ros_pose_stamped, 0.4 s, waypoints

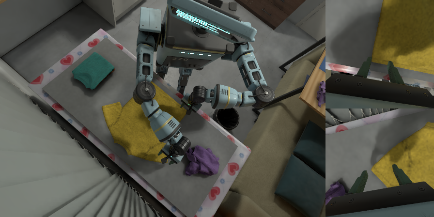R 663 -109 60, 26 -22 -94, -61 -79 2, 70. L 363 16 65, 9 -7 -99, -62 -78 0, 45. Base. Camera 684 -285 1086, -29 14 -95, -1 99 16
right_pose: {position: {x: 0.6630, y: -0.1093, z: 0.0599}, orientation: {x: 0.933, y: -0.315, z: 0.160, w: 0.063}}
right_gripper: {position: 0.0701}
left_pose: {position: {x: 0.3631, y: 0.0164, z: 0.0648}, orientation: {x: 0.943, y: -0.328, z: 0.055, w: 0.019}}
left_gripper: {position: 0.0453}
base: {forward: 0.0000, left: 0.0000, turn_left: 0.000}

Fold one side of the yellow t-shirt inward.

right_pose: {position: {x: 0.6756, y: -0.1247, z: 0.0251}, orientation: {x: 0.933, y: -0.315, z: 0.162, w: 0.063}}
right_gripper: {position: 0.0503}
left_pose: {position: {x: 0.3699, y: 0.0136, z: 0.0274}, orientation: {x: 0.944, y: -0.329, z: 0.030, w: 0.011}}
base: {forward: -0.0001, left: -0.0001, turn_left: 0.000}
